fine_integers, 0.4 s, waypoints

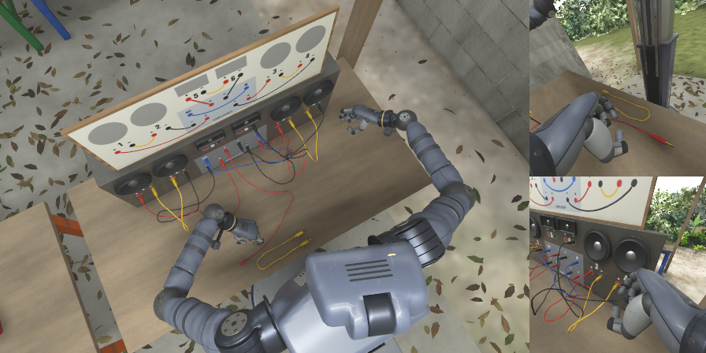R 515 -403 205, 14 58 -80, 93 21 31, 12, tips 18 28 106, 17 66 108, 6 43 74, -10 40 66, -21 39 60. L 299 118 82, -33 9 -94, 52 85 -10, 12, tips 17 -28 106, 17 -66 108, 7 -44 74, -10 -40 66, -21 -39 60. Base. Camera 171 118 1355, 25 -13 -96, -47 -88 0
51543,-40313,20473,-16261,-22491,-8443,1163,1751,2794,10623,1738,6596,10756,607,4317,7420,-994,4043,6588,-2117,3894,5969,29862,11832,8206,-7757,-26853,42,1166,1701,-2816,10626,1730,-6576,10821,663,-4390,7407,-996,-4026,6592,-2147,-3917,5974,0,0,0

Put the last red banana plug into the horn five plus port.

51556,-40312,20478,-16259,-22489,-8446,1192,1820,2728,10700,1716,6588,10742,605,4308,7463,-998,4048,6604,-2100,3953,5923,26397,12897,6550,-14401,-24219,-2178,1148,1736,-2789,10675,1708,-6556,10819,662,-4396,7423,-1001,-4026,6557,-2085,-3901,5934,-3,0,0
